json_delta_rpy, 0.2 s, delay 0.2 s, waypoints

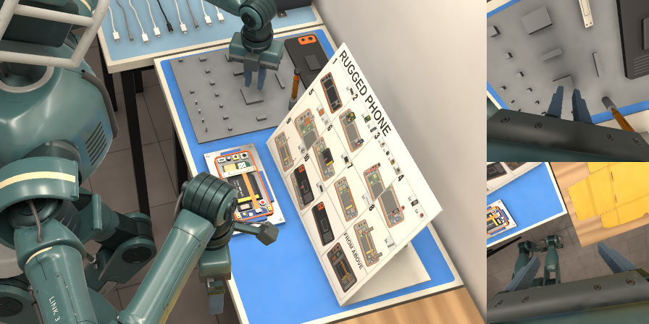R 300 -328 253, 0 0 -100, 0 -100 0, 110. L 469 265 48, 0 -1 -100, 91 -42 0, 18. Base. Camera 233 -949 1360, 11 60 -79, 99 -14 2

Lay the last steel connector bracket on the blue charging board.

{"right": {"position": {"x": 0.2, "y": -0.1, "z": -0.1}}, "left": {"position": {"x": 34.3, "y": 94.6, "z": -0.2}, "rotation": {"roll": 0.2, "pitch": -0.3, "yaw": 23.1}}, "base": {"forward": -0.2, "left": 0.1, "turn_left": 0.0}}
